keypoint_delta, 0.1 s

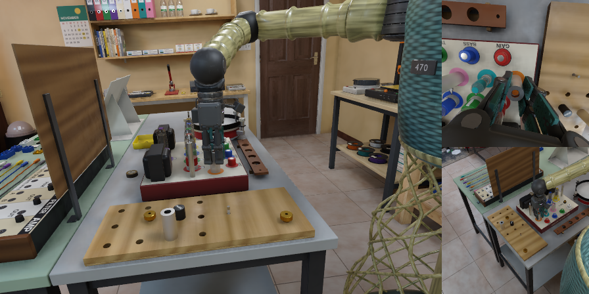R -32 263 681, 0 100 0, -12 0 -99, 23. Base. Camera 361, -2 33 94, 100 6 0

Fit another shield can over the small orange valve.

R499499500503500513500501489 B500500500
